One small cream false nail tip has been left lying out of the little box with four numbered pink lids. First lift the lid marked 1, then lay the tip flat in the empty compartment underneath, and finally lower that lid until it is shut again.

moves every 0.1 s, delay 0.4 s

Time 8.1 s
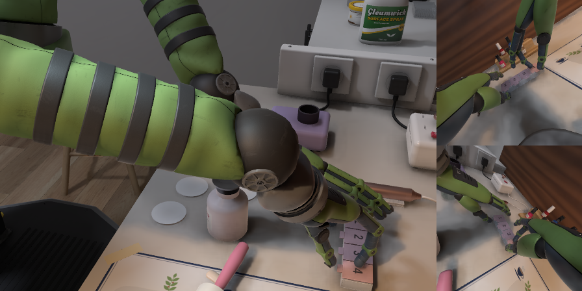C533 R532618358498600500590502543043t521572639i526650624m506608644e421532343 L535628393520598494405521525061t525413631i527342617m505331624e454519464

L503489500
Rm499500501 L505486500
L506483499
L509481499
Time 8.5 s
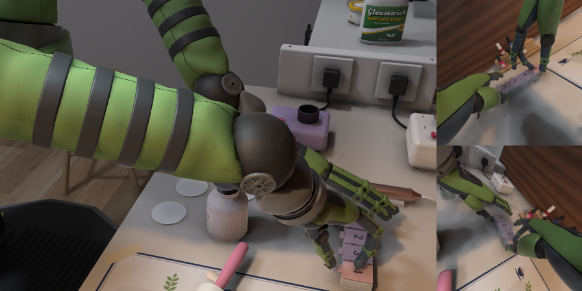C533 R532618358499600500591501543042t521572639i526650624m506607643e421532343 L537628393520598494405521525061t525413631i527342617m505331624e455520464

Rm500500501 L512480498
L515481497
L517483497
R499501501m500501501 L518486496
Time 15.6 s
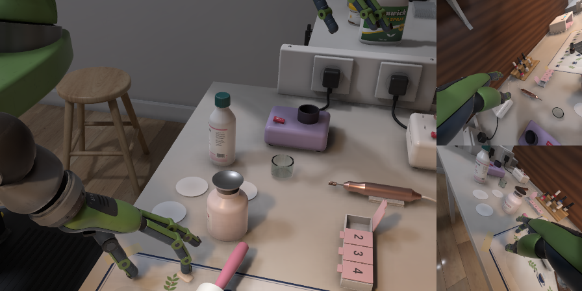C533 R465622358492600497594508534066t521572639i527662612m506643641e380496339 L541567449506600494427509568061t525413631i527342617m505331624e462483541

R505493508499515495500
R505493508499515495500m502499499
R505493506499514495500e531472542
R506493507499516494500e528479538
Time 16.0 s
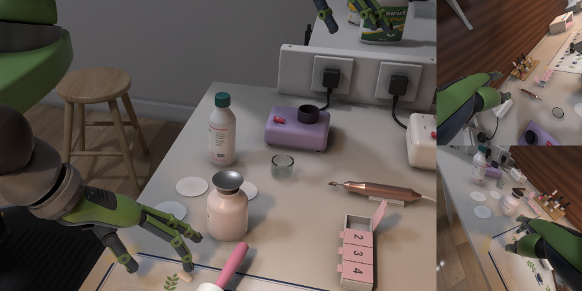C533 R465620359493600498595507529067t521572639i527662612m503645640e380494341 L541567449506600494427509568061t525413631i527342617m505331624e462484541

R507495508499519493500
R509496510499522492500
R510497511498524492500
R511498511498524492500
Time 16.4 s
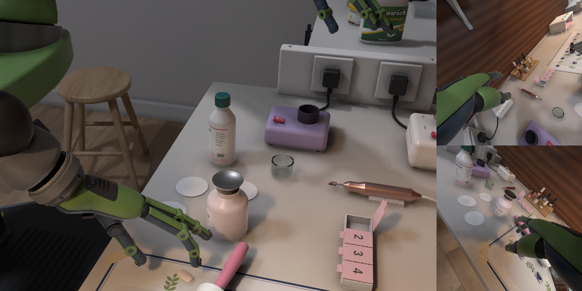C533 R467618362498600498599502514067t521572639i527662612m505644639e391483355 L541567449506600494427509568061t525413631i527342617m505331624e462483541

R511499511498524492500
R512500511498524492500
R513502512498525492500
R512503512498523493500
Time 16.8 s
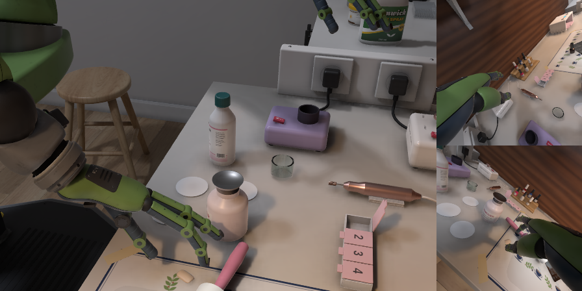C533 R471617365506600497599494490067t521572639i527662612m505644639e399478366 L541567449506600494427509568061t525413631i527342617m505331624e462483541

R511503510498521494500
R508503508499516495500
hold
hold
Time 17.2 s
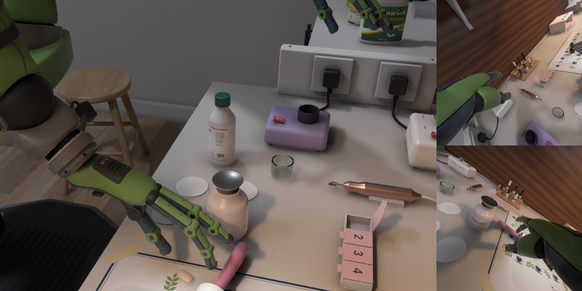C533 R476617368513599494592485465067t521572639i527662612m505644639e409477375 L541567449506600494427509568061t525413631i527342617m505331624e462483541

hold
hold
Rm500498501
R499499500m501483507
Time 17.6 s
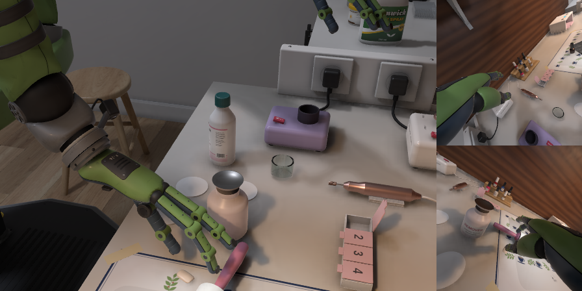C533 R478618370517598490584480450067t521572639i527662612m505644639e416479382 L541567449506600494427509568061t525413631i527342617m505331624e462483541

Rm501480508
Rm501483506
Rm500489502
Rm500493500
Rm500494499
